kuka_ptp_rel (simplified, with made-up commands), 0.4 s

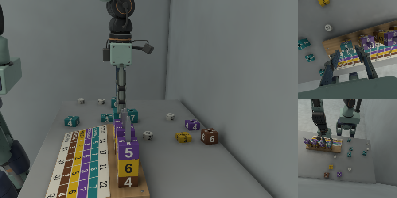R joints 67 41 52 112 -44 48 14, 436 -205 957, 1 0 -100, -9 -100 0, 58. Torso joints 417. Base. Camera 308 -993 1197, 25 93 -27, 97 -25 4

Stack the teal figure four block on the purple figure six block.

PTP_REL {A1 3.17, A2 -6.17, A3 5.87, A4 1.80, A5 6.61, A6 4.97, A7 0.11}
